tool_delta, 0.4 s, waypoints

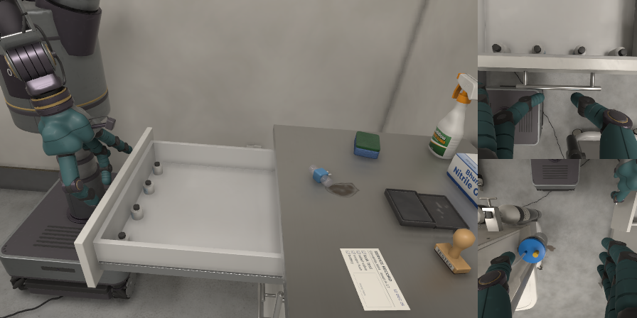R -682 233 462, 0 100 0, 100 0 -6, 202, tips 0 -119 232, 37 116 235, 0 116 235, -37 116 235. L -353 567 700, 25 97 -1, -3 -1 -100, 63, tips 0 47 232, 37 -162 209, 0 -44 235, -37 -162 209. Camera 614, 3 55 84, 100 -6 0

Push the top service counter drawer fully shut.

R500500500 L556501516500506500501t500500500i500497497m500500500r500497497
